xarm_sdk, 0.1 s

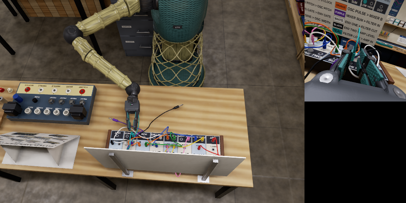R 907 -220 939, 99 10 -2, 10 -100 -1, 20. Base. Camera 1381 21 2160, -46 -10 -88, -9 99 -7
arm.set_servo_cartesian([907.4, -220.2, 938.6, -165.0, -88.6, -9.5])
arm.set_gripper_position(152)
base.move(0.0, 0.0, 0.0)

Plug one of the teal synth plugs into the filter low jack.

arm.set_servo_cartesian([906.8, -217.1, 939.3, -163.0, -88.6, -11.4])
base.move(0.1, 0.0, 0.0)
